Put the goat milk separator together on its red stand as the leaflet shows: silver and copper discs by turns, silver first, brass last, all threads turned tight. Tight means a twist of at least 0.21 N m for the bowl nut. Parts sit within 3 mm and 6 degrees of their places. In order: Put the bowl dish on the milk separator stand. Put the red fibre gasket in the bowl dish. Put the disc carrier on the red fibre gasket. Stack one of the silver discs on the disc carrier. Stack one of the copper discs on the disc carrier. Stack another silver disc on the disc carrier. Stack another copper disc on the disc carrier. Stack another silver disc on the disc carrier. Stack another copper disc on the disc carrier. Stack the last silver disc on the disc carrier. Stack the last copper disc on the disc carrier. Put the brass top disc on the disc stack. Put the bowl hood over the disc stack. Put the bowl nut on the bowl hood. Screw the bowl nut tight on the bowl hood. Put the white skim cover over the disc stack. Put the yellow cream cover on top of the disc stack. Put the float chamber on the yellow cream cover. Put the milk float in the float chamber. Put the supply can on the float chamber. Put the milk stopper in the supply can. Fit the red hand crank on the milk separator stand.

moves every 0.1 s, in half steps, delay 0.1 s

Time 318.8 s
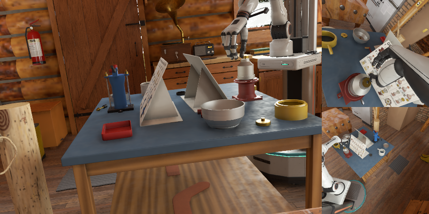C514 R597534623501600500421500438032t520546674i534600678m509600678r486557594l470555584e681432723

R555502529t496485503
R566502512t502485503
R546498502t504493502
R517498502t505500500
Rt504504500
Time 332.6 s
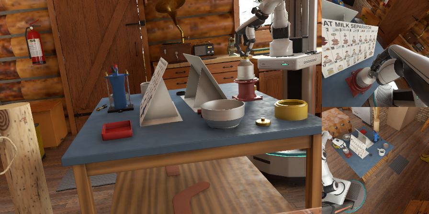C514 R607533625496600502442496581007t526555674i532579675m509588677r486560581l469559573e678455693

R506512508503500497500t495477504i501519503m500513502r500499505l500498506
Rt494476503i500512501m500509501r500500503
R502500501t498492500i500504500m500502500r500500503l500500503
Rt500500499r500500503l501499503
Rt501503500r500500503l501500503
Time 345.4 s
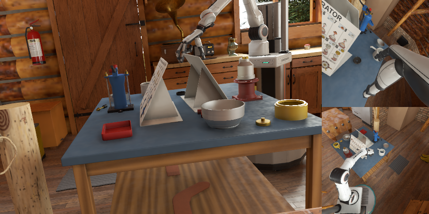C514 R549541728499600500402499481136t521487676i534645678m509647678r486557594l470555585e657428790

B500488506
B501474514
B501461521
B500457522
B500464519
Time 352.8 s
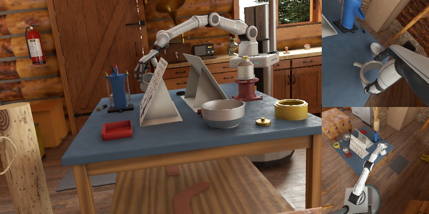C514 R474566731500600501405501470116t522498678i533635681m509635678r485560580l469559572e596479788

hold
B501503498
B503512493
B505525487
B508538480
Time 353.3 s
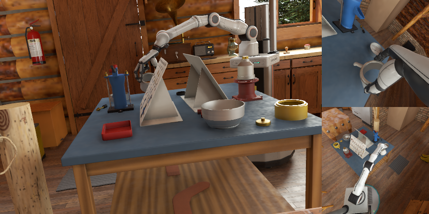C514 R474566731501600500404501471116t522498678i533635681m509635678r485561580l469559572e598479785

B510547474
B512554469
B513558467
Rt498513501i500504499m501489500r500501499 B514560466
B514559467
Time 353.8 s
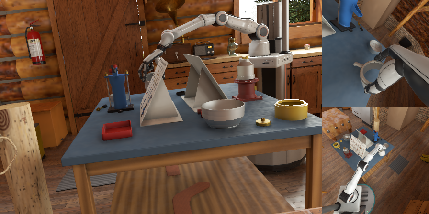C514 R482566732500600500402500480116t522498678i533635681m509635678r485561580l469559572e609479775

B513555469
B511546474
B508537479
B505525486
B503513492
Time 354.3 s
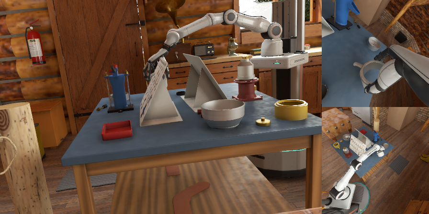C514 R490566731500600500400500491116t521499677i533637681m509636678r486561579l469559572e621479759

Rt500512501 B502507496
B505510494
B510520488
R503494497 B515531483
B519539478
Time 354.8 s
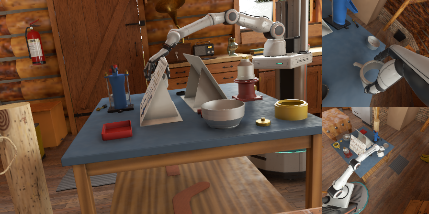C514 R490566731501600500400501495116t521499677i533637681m509636678r486561579l469559572e623479753

B523546473
B526551470
B528555468
B529557467
B530559465
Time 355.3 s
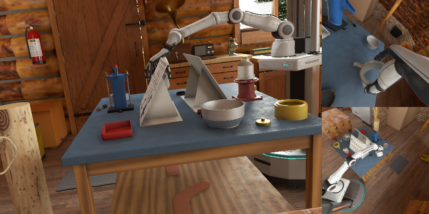C514 R491566726500600500400500506116t521499677i533637681m509636678r486561579l469559572e626479733

B530558465
B529556467
B526551470
B523545474
B519537479
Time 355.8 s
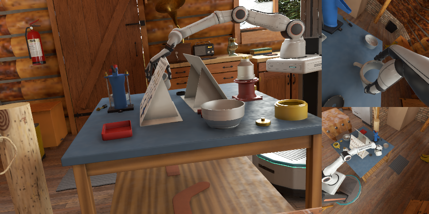C514 R492566720500600500402500518116t521499677i533637681m509636678r486561579l469559572e626479712

B514529483
B509520488
B505510494
hold
hold
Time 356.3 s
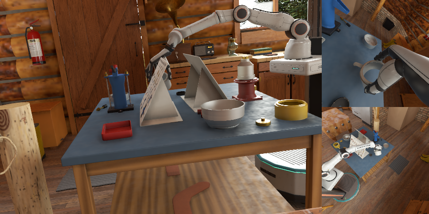C514 R492566718500600500403500523116t521499677i533637680m509636678r486561579l469559572e626478705

hold
hold
R504492497
R511474492500498500500t501512501m499489500
R521452486500494500500
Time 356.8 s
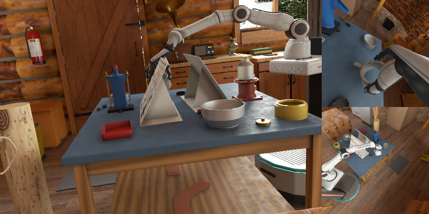C514 R492565718501600500403501522116t521499677i533637680m509636678r486561579l469559572e627477705

R532426478500490500500
R540410471500490500500
R542402467500488500500
R542404467501488498500
R542400467499488497500t498511501i501502499m501488500
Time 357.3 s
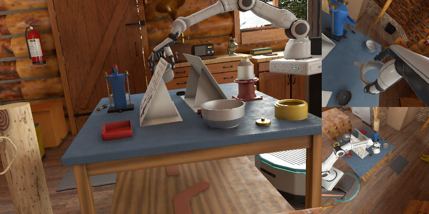C514 R501544712499600501401499513116t522499677i533637680m508636678r486561579l469559572e637457702

R543402468499488497500
R543402468499488497500
R543402468499488497500
R544402467499486497500
R548406464499486497500
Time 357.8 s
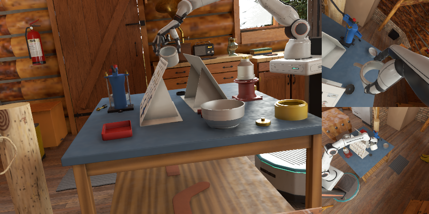C514 R512518703499600501400499502115t521498677i533635681m509635678r486561579l469559572e650443700

R556418457499482497500i500505499
R568434447499478497500
R579460439499476497500
R585480436499476497500i500499500m500490500
R586492434499476497500
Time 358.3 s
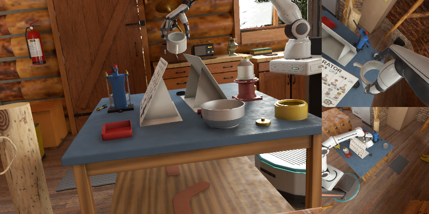C514 R529502689499600501401499483118t521498677i533639680m509636678r486561579l469559572e667432697

R586496434499474497500
R587500432499472497500
R585502436499474497500
R588504435497474496500
R588508435497474496500
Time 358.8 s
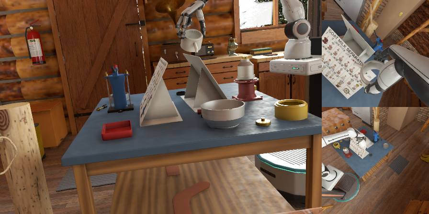C514 R552502671499600501408499460117t521498677i533637680m509636678r486561579l469559572e685424694

R584510433499474497500
R584512433499474497500
R585512436497474496500
R585512436497474496500
R585510436499474497500
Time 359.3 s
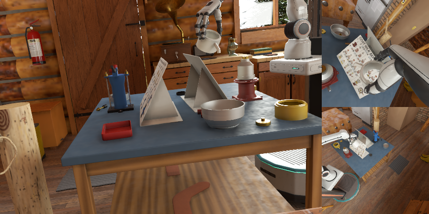C514 R574506653499600501421499439117t521498677i533637680m509636678r486561579l469559572e700422694

R588510435499474497500
R586512434497474496500
R586512434497474496500
R585512436499474497500
R581516438499474497500
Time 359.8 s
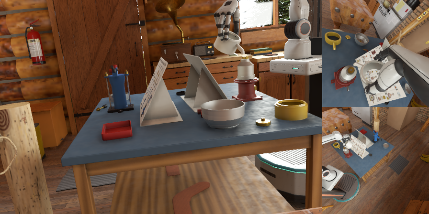C514 R597509635498600501437500422117t521499677i533637680m509636678r486561579l469559572e711421697

R561538452497480496500
R534564473497490496500
R517584489
R515618497500498491500t501516502m500492499
R497500496500500500500
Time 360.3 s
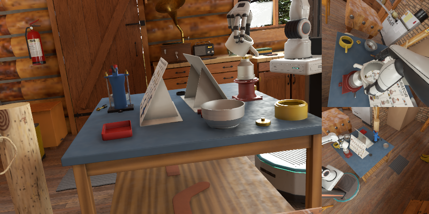C514 R606516626494600500447497415117t520497677i533638680m509632678r486561579l469559572e709421697

R478430495497502510500t501511501i500497500m500495500
R494442503t500506499i500496499m500496500
hold
Rt500505499i500496500m500495500
R499502502t500507499i500493500m500493500
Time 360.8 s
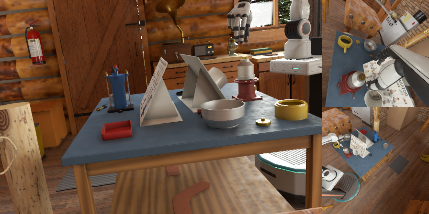C514 R605514625493600500447496415090t522516678i533633679m509622678r486561579l469559572e713421698

Rt500507499i500492499m500492499
Rt499497499i500506498m500498500r500496515l501496513
R502498501t499500500i501504499m500496501
Rt500502500i500498500m500496501
Rt500503500i500496500m500495500r500500502
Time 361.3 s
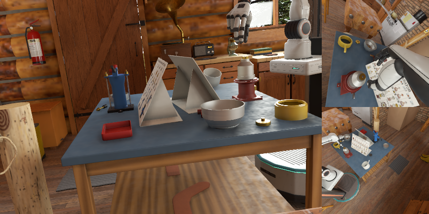C514 R605515625493600500447497415080t521521677i534631678m509614678r486557593l469555584e712421698

Rt500503500i500496500m500495500
Rt500503500i500497500m500495500
Ri500496500m500495500
Rt500502500i500496500m500495500
Rt500503500i500496500m500495500
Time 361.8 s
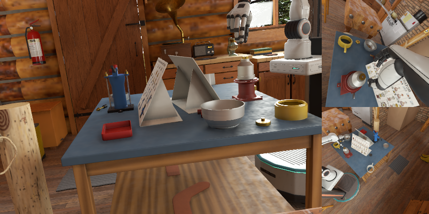C514 R605514625493600500447497415068t521525677i533623678m509605678r486557594l469555585e712421698

Ri500496500m500495500
Rt500503500i500496500m500495500
Rt500503500i500496500m500495500
Rt500503500i500496500m500495500
Rt500504500i500496500m500495500
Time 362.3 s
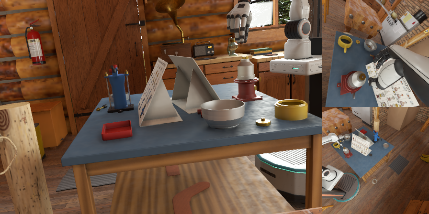C514 R605514625493600500447497415056t521530677i533617678m509597678r486557594l469555585e712421698

Rt500504500i500495500m500495500
Rt500504500i500495500m500495500
Rt500504500i500495500m500495500
Rt500504500i500494500m500495500
Rt500504500i500494500m500495500
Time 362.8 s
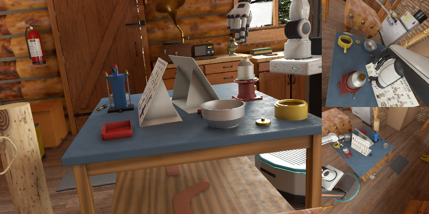C514 R605514625493600500447497415042t521535677i533609678m509589678r486557594l469555585e712421698

Rt500505500i500494500m500495500
Rt500505500i500494500m500495500
Rt500505500i500494500m500495500
Rt500505500i500494500m500494500
Rt500505500i500494500m500494500
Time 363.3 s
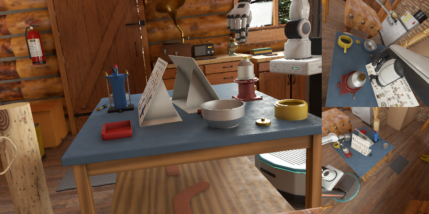C514 R605514625493600500447497415025t522543677i533599678m509580678r486557594l469555585e712421698

Rt500505500i500494500m500494500
Rt499505500i500494500
Rt499505500i500494500
Rt500505500i500494500
Rt500506500i500494500
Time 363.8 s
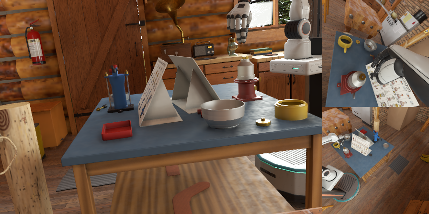C514 R605514625493600500447497415009t521551677i533589678m509573678r486557594l469555585e712421698

Rt500506500i500494500
R490500502500502500500t500496500i500498500m500510500
R464500504503510499500t500488500i500505500m500516500
R435498505505518498500t500483500i500512500m500519500
R408498504508522497500t500485500i500513500m500515500
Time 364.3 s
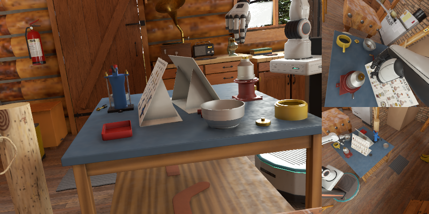C514 R600515626494600502443498418018t521547677i533587678m509586678r486557594l469555585e707421695

R396498505510526498500
R389498506512530499500
R392498505510528498500
R392498505509528500500
R391498507509528500500
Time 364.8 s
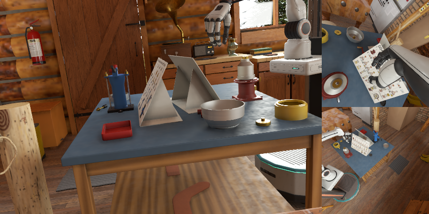C514 R571515628501599512424508435041t521535677i533598679m509598678r486557594l469555585e683426685

R389496506510528498500
R391496507510528498500
R398498506510526498500
R407498506507524499500
R418502507507522499500
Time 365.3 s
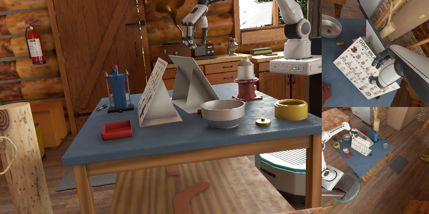C514 R542514629510598519411517458041t521535677i533598679m509598678r486557594l469555585e657441675

R429510506505518498500
R435514505505516498500
R442522504504514500500
R453530503504512500500
R470528502503508499500
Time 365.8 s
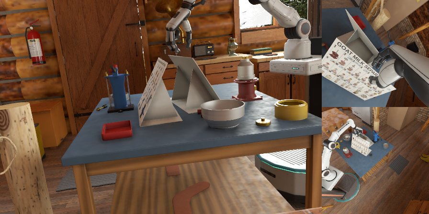C514 R524519631516596521406521474041t521535677i533598679m509598678r486557594l469555585e638463668

R486516502
R496504503
hold
R500500500
hold
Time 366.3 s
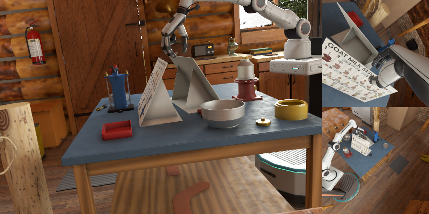C514 R521522631517596522405522477041t521535677i533598679m509598678r486557594l469555585e635468667

hold
hold
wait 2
R502498505
R501498507
hold
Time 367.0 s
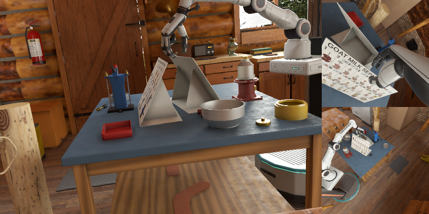C514 R521522631517596522405522477041t521535677i533598679m509598678r486557594l469555585e635468667

hold
R507510504500502500500
R512522504
R514528503499502502500
R514526503
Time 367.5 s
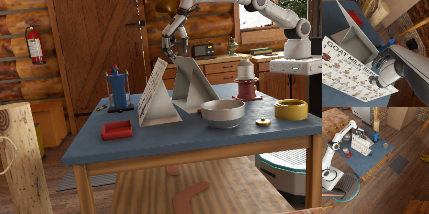C514 R522526632517596522405522478041t521535677i533598679m509598678r486557594l469555585e638463668

R514524503
R512522504500502500500
R507512504
R504502502
hold
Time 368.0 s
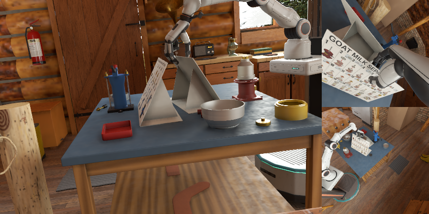C514 R524532632517596522405521479041t521535677i533598679m509598678r486557594l469555585e640460669

Rt500505500i500496500m500497500
Rt500507500i500493500m500495500
Rt500507500i500493500m500495500
Rt500506500i500493500m500494500
Rt500505500i500493500m500495500
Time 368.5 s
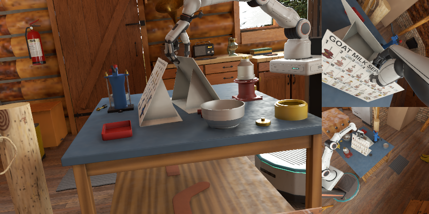C514 R524531632517596521405521479026t521543677i533589679m509591678r486557594l469555585e640460669

Rt500505500i500493500m500494500
Rt500505500i500493500m500494500
Rt500506499i500493499m500494499
Rt500506499i500493499m500494499
Rt500505500i500494500m500495500
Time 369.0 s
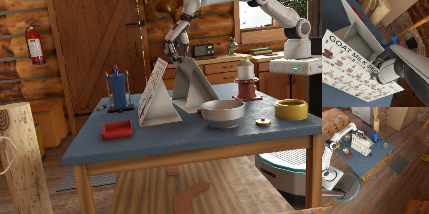C514 R524531632517596521405521479008t522551677i534579678m509583678r486557594l469555585e640460669

Ri500499500m500496500
Rt500504500i500501499m500496500
Rt499500500m500499500
Rt500507497i499493498m500497498r500500499l501501498
Rt501516494i498489497m500493496r500500496l501501496
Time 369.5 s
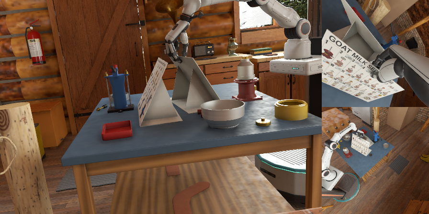C514 R524531632517596522405521479002t521555677i534578678m509579678r486557594l469555585e640460669

Rt502522492i497487496m499490495r500500496
Rr500500496l501501496
Rr500500496l501501496
Rr500501496
Rr500501496l500501497
